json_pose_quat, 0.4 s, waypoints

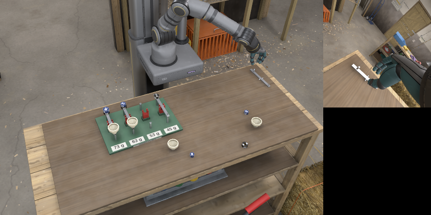R 364 369 122, 0 0 -100, -8 100 0, 24, tips 13 21 105, 20 58 106, 5 58 105. Base. Camera 1425 -548 1160, -65 26 -72, 37 93 -1
{"arm": {"position": [0.364, 0.369, 0.122], "rotation": [0.001, 0.038, -0.999, 0.000], "gripper": 0.024, "thumb": [0.013, 0.021, 0.105], "index": [0.020, 0.058, 0.106], "middle": [0.005, 0.058, 0.105]}, "base": [0.000, 0.000, 0.000]}

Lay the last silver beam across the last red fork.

{"arm": {"position": [0.364, 0.368, 0.122], "middle": [0.005, 0.057, 0.105]}, "base": [0.000, 0.038, -0.001]}
